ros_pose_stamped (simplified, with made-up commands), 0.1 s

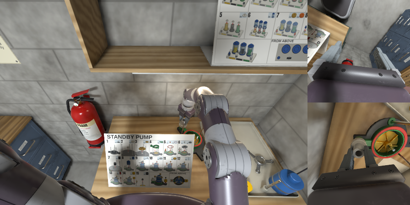R 581 -184 112, 1 0 -100, -77 -63 -1, 31. L 136 388 215, 0 -1 -100, -30 95 -1, 94. Base. Camera 24 4 805, 72 1 -69, 1 -100 0
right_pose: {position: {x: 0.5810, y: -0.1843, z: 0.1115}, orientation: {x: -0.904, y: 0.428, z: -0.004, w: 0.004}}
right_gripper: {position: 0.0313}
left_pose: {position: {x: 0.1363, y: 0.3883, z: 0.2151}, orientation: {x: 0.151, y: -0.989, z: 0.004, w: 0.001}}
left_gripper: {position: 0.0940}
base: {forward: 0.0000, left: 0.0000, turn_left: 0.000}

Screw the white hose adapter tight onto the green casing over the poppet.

right_pose: {position: {x: 0.5797, y: -0.1852, z: 0.1089}, orientation: {x: -0.904, y: 0.428, z: -0.002, w: 0.005}}
right_gripper: {position: 0.0212}
left_pose: {position: {x: 0.1364, y: 0.3878, z: 0.2152}, orientation: {x: 0.151, y: -0.989, z: 0.003, w: 0.001}}
base: {forward: 0.0001, left: -0.0001, turn_left: 0.000}
